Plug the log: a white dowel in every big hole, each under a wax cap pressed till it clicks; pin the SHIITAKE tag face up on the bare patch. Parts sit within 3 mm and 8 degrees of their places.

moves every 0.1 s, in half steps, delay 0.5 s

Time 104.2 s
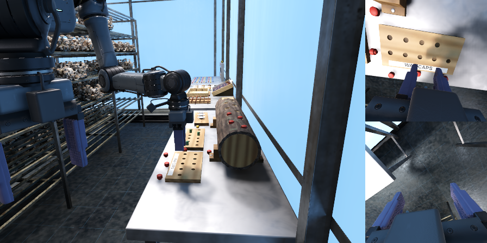C516 R447541326500600500449500414094e380444325 L490577434500600500485500401034e425523496

hold
L498502500
hold
L500500500
L500506498
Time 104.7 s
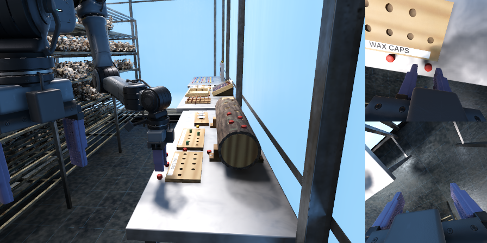C516 R447541326500600500449500414094e380444325 L475587421500600501488501401034e420523491

L502516500
L500524500
L500524498
L500518498
L502508500
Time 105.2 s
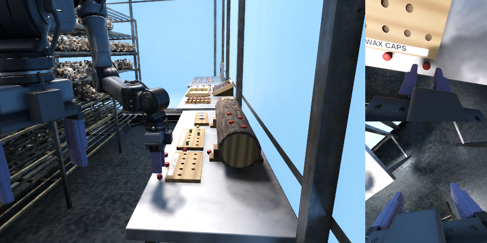C516 R447541326500600500449500414094e380444325 L474588421500600500488500401034e419523490

hold
hold
L500500500500500500466
hold
hold
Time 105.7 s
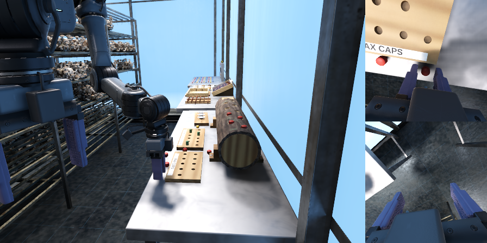C516 R447541326500600500449500414094e380444325 L475593420500600500488500401034e419523488

hold
hold
hold
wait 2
L500488500
L500468500
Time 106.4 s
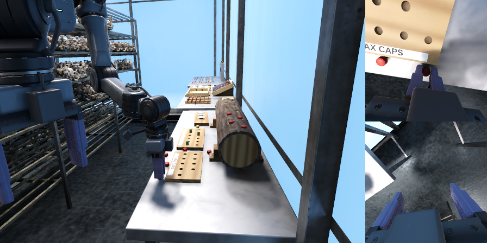C516 R447541326500600500449500414094e380444325 L475593421500600500488500401016e418523488

L516454513500496500500
L539450533502490502500
L560450549503486505500
L569448557503486505500
L572446562503484505500
L574446564503484505500
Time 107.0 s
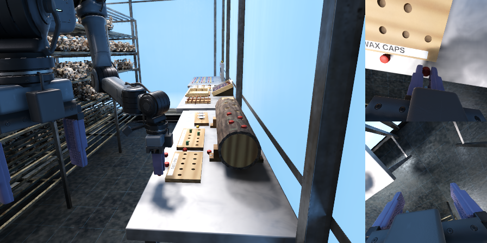C516 R447541326500600500450500414094e380444325 L475588421500600500488500401016e419523489

L574450564504484503500
L576452564504482499500
L578456565503482496500
L580458565501482494500
L580462565501482494500
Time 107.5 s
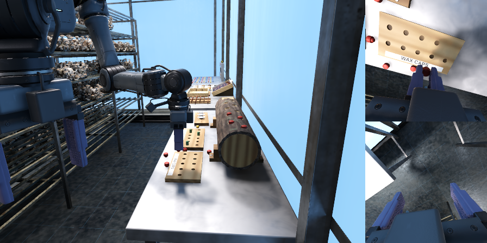C516 R447541326500600500449500414094e380444325 L492574436496600502502502400016e427522494

L582464565501482492500
L582462565501482492500
L581462567501484492500
L579466569499486492500
L576474573499486494500
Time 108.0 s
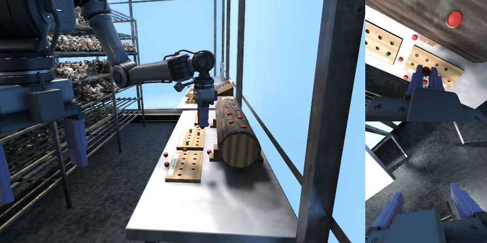C516 R447541326500600500449500414094e380444325 L514561454498600503519504402016e438519498

L571488580498488500500
L565506583497492504500
L550516574497496504500
L535516557497498504500
L518512534497500504500
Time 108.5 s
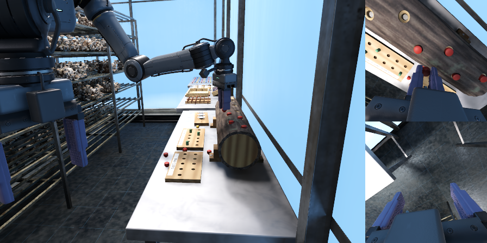C516 R447541326500600500449500414094e380444325 L536552472504600503534502406016e450514501

L508506514
hold
L500500500
hold
L500506500
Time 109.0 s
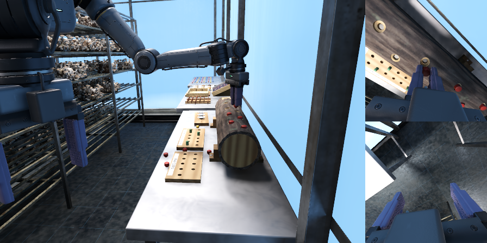C516 R447541326500600500449500414094e380444325 L550554491500600501539501408016e461507502

L502518498
L502524498
L502520500
L500520500
L498520500
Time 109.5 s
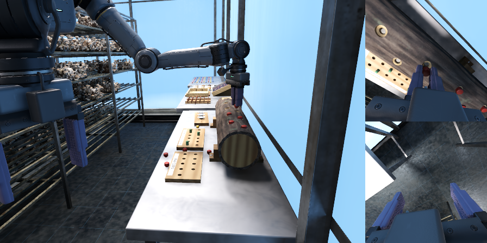C516 R447541326500600500449500414094e380444325 L550554492500600501539500408016e462506503

L498516500
hold
L498510500
L496500501
L498494500
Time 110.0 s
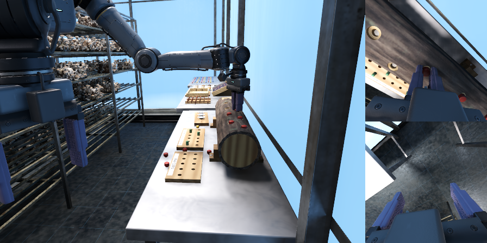C516 R447541326500600500450500414094e380444325 L551559492500600500539500408016e462506502

hold
hold
hold
L500494500500498500510
hold
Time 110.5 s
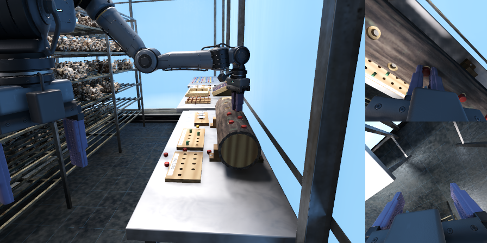C516 R447541326500600500449500414094e380444325 L551559492500600500539500408016e462506502

hold
hold
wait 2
L496490497500500500508
L493476493500502498500
L477472482503504494500
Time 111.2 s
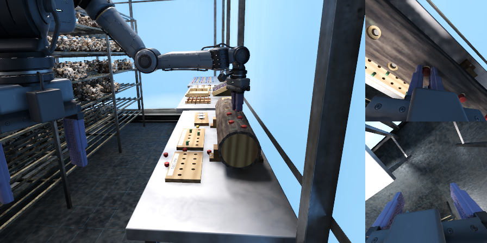C516 R447541326500600500449500414094e380444325 L551559492501600501539500408016e461506502

L452478461506506491500
L431492445506508491500
L421504441503512492500
L419516443501514496500
L418530445500516502500
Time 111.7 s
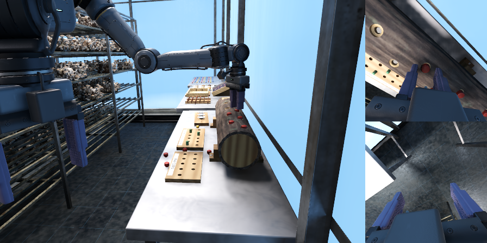C516 R447541326500600500449500414094e380444325 L550556491501600501539500408034e461507502

L418540445499518506500
L422546449499520508500
L423550452499520508500
L423550452499518506500
L422550449499518506500
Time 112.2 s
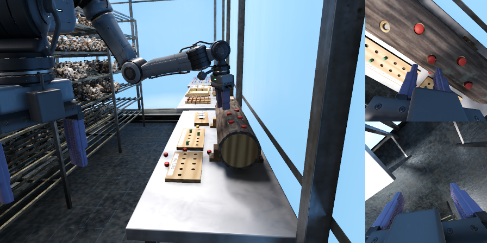C516 R447541326500600500449500414094e380444325 L532555478509600504530501405034e445517506

L422548449499518506500
L422546449499518504500
L421546451500516502500
L421546451498516502500
L425548452498516502500
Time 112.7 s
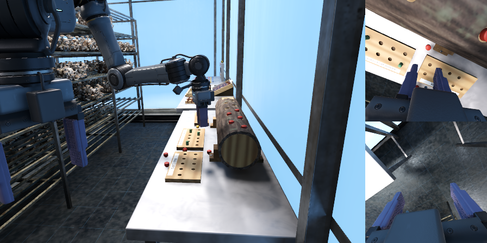C516 R447541326500600500449500414094e380444325 L510567464504600502513502401034e430523505

L434542458500514502500
L451530469500510502500
L473518483
L489508494498502500500
hold
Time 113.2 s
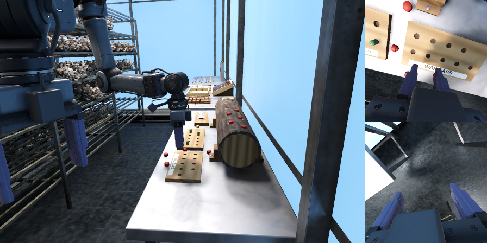C516 R447541326500600500449500414094e380444325 L489580450501600501496501400034e418525505

L500498500500500500500
hold
hold
L502512500
L502524498
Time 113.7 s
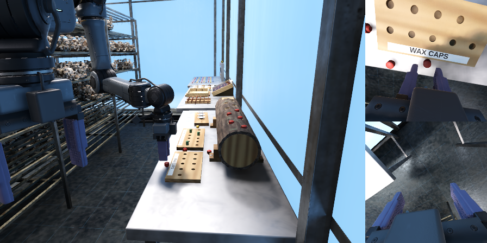C516 R447541326500600500450500414094e380444325 L477588443500600500488500401034e412526504

L500526498
L500522498
L500514500
L500504500
hold
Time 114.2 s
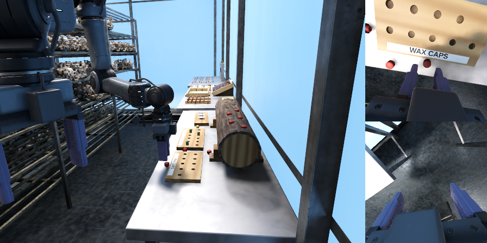C516 R447541326500600500449500414094e380444325 L477588443500600500488500401034e412526504

L500500500500500500466
hold
hold
hold
hold
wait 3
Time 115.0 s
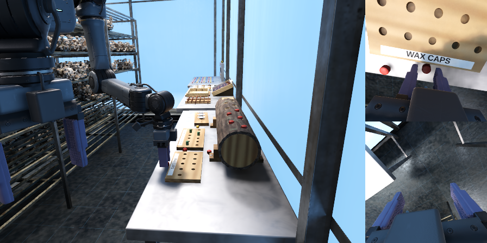C516 R447541326500600500449500414094e380444325 L477593442500600500488500401034e412525502

L500496500
L502478500
L505460505500498500500
L526454523500492500500
L547458543500484500500
L563458558500476500500
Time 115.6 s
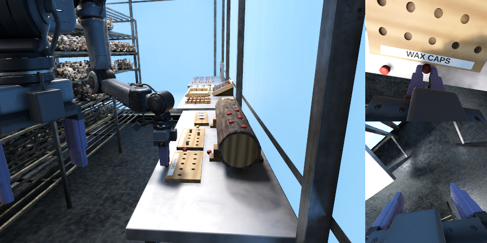C516 R447541326500600500449500414094e380444325 L477593442500600500488500401016e412525502

L568458565502474500500
L569458569502474500500
L571456568500474500500
L571458570500474500500
L571458570502474498500
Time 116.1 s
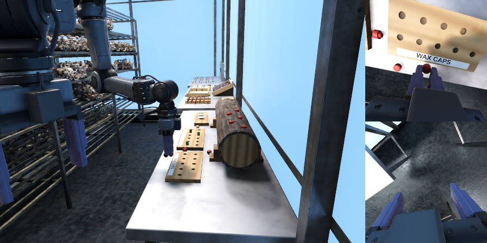C516 R447541326500600500449500414094e380444325 L483584447500600500494500400016e414525505

L569460571502474498500
L569460571500474498500
L569458571500474498500
L569458571502474498500
L570462573502474498500
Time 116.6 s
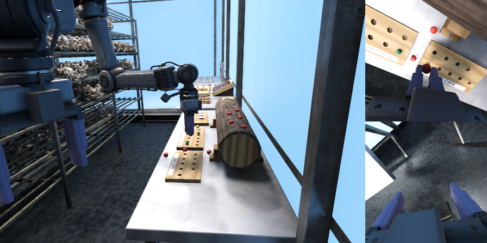C516 R447541326500600500449500414094e380444325 L502572466500600500519500402016e423524506

L570466573500476498500
L573476572500478500500
L571484568500480502500
L558490553498486502500
L538494537498492500500
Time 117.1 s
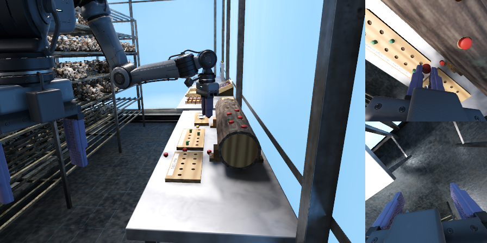C516 R447541326500600500449500414094e380444325 L521560485501600501543501410016e436521510

L517498519500496500500
hold
hold
hold
hold
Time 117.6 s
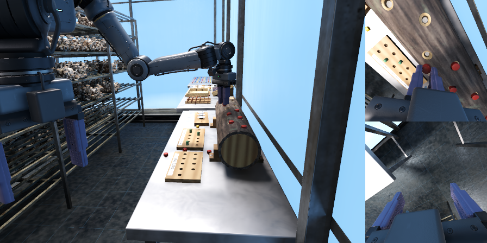C516 R447541326500600500449500414094e380444325 L540554504500600500560500420016e452513510

L500514498
L503526496
L500526498
L500518500
L498518500
L498518500
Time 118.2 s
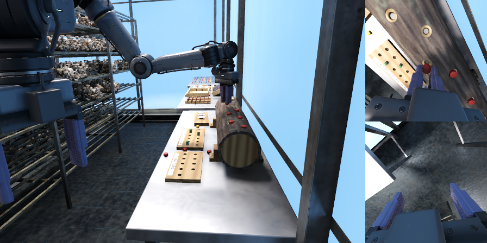C516 R447541326500600500449500414094e380444325 L542554506500600500562500421016e454512511

L498516500
L498514500
L498506500
L498496498
hold
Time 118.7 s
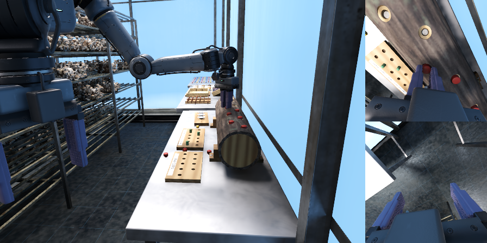C516 R447541326500600500450500414094e380444325 L542559506500600500562500421016e453512509

L500494498
L500498500
hold
hold
L500490500
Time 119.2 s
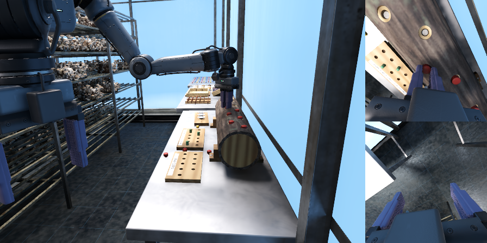C516 R447541326500600500450500414094e380444325 L542559506500600500562500421016e453512509

L500480500
L500478500
L500480500
L500488500
hold
hold
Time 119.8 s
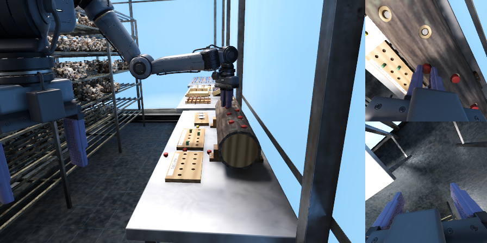C516 R447541326500600500449500414094e380444325 L542558506500600500561500421016e454512509

L500514500497500504500
L502526502495500505500
L500526500
L500518500
hold
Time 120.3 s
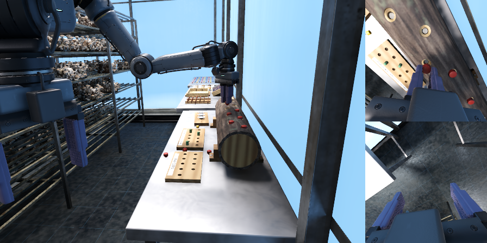C516 R447541326500600500449500414094e380444325 L542554506500600500562500421016e454512511

hold
L500502500500500500510
hold
hold
hold
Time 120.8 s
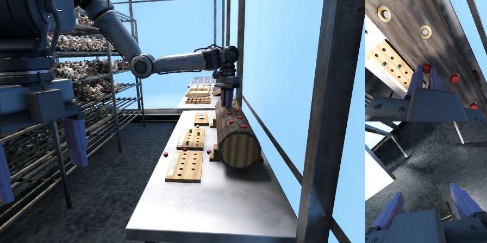C516 R447541326500600500449500414094e380444325 L542559506498600498562500421016e455511509

hold
hold
L500498500
L506492503
L511486508
L509488508
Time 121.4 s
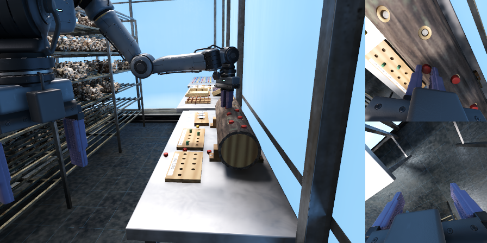C516 R447541326500600500449500414094e380444325 L542559506498600498562500421026e455511509

L502496502
hold
L500500500500500500480
hold
hold
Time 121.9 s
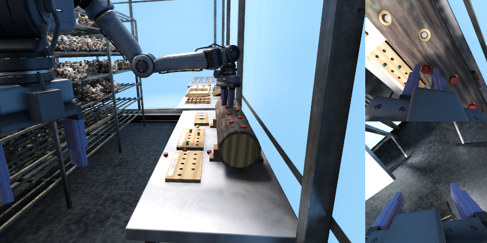C516 R447541326500600500449500414094e380444325 L544557507498600498562500421026e456511509

hold
hold
hold
L500502500
L500508500
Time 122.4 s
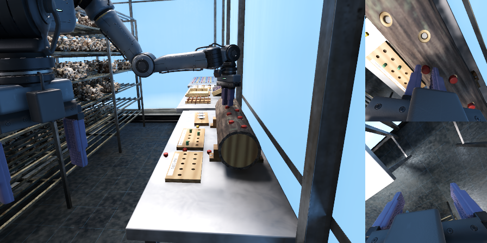C516 R447541326500600500449500414094e380444325 L544557507498600498561500421014e456510509

L498514500
L498518500
L496524499
L496530499
L496536499
L494538499
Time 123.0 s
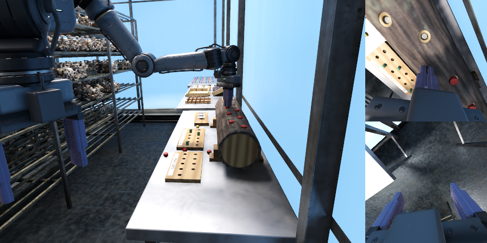C516 R447541326500600500449500414094e380444325 L544558507498600498562500421002e456511509

hold
hold
hold
L494518499
L492500497502502500532
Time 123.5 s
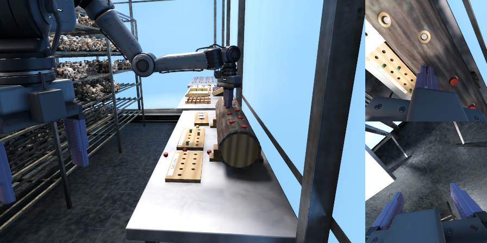C516 R448541326500600500450500414094e380444325 L544558507498600498562500421002e456510509

L496490489505512495500
L500484478509524485500
L498488465512538476500
L492496456514548468500
L472502450513552464500
L452504451511554461500
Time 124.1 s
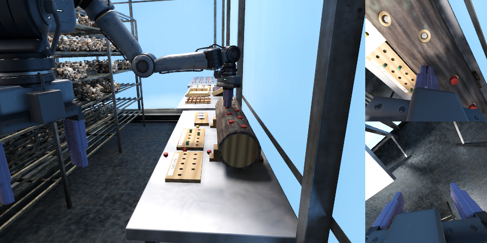C516 R447541326500600500449500414094e380444325 L543558507497600499560501420002e456511509

L434514450508552465500
L426526450506548468500
L432542449501544474500e377520486
L440558447500542478500e386510466
L456570441498540479500e410502460
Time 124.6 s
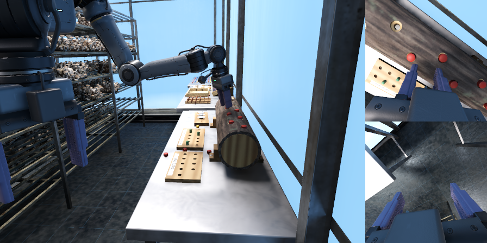C516 R447541326500600500449500414094e380444325 L539556496526596506523500403034e442518511

L470576442497540483500e439498465
L486580441495544485500e473498471
L501578439490546486500e503500482
L507562448490540490500
L508540467491532492500
